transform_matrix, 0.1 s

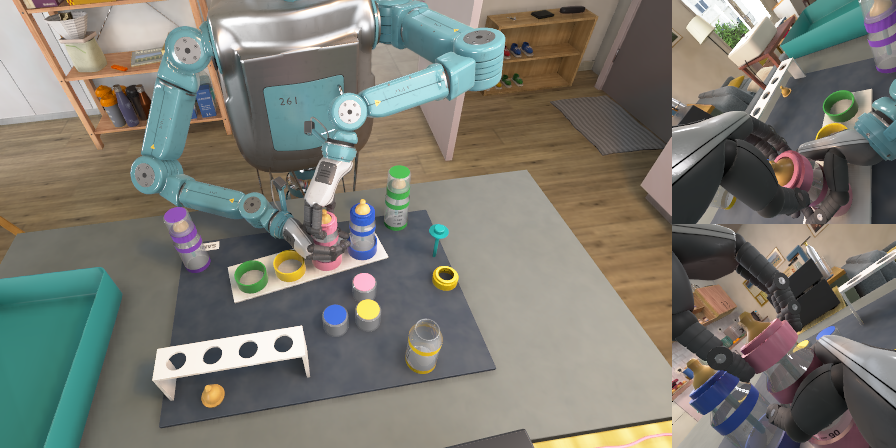R 495 0 70, 18 97 -16, 98 -19 0, 4, tips 14 29 121, 18 54 121, 5 41 115. L 485 -42 135, 1 1 -100, -78 62 0, 43, tips 15 -17 125, 22 -75 125, 3 -74 125. Base. Camera 1061 -136 734, -68 14 -72, 25 97 -5
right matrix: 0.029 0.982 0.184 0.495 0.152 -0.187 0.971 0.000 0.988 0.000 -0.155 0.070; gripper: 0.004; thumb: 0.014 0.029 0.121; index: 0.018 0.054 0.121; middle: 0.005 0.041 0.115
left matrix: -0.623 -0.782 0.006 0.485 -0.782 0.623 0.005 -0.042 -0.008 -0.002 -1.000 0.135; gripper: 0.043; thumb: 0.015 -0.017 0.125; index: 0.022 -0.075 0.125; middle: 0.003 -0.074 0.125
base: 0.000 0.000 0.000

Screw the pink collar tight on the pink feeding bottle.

right matrix: 0.031 0.982 0.186 0.495 0.153 -0.189 0.970 0.000 0.988 -0.002 -0.156 0.069; gripper: 0.000; thumb: 0.017 0.059 0.110; index: 0.020 0.037 0.114; middle: 0.005 0.036 0.112
left matrix: -0.875 -0.484 0.000 0.484 -0.484 0.875 0.006 -0.041 -0.003 0.006 -1.000 0.134; gripper: 0.028; thumb: 0.018 -0.056 0.111; index: 0.021 -0.048 0.117; middle: 0.004 -0.060 0.121
